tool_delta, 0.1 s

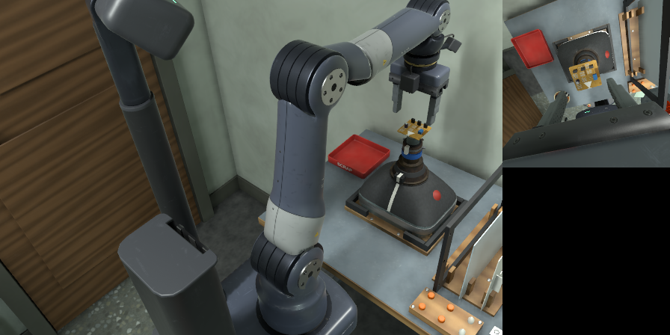R 277 639 859, -1 100 0, 70 1 -72, 72. Camera 960, -9 66 75, 99 13 0

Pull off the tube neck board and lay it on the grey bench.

R506499500500501500500
